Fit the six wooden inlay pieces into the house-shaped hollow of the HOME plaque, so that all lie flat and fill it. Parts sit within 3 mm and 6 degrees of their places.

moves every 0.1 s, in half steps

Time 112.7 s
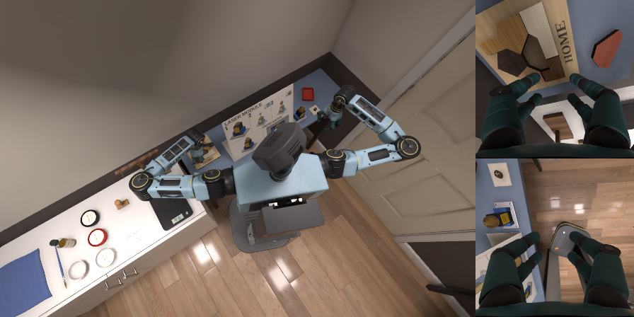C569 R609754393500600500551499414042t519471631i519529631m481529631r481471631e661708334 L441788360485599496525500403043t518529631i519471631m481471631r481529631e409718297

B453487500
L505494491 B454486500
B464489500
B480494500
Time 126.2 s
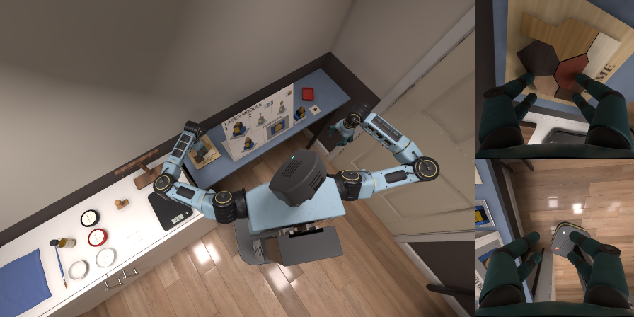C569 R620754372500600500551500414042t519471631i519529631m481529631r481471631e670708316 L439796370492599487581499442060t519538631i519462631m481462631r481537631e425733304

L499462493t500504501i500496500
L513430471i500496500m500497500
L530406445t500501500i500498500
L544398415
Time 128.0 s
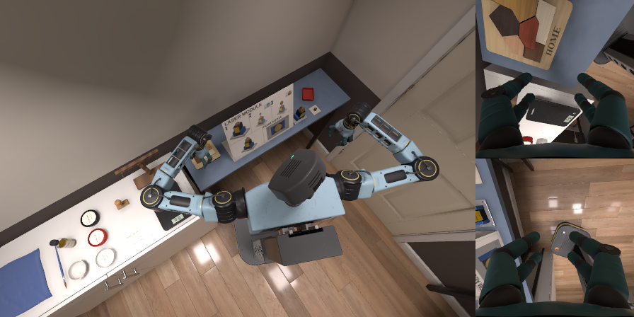C569 R619754373500600500551500414042t519471631i519529631m481529631r481471631e670708316 L449772350491599486581499442066t519541632i519459631m481459631r481541631e419722290

done
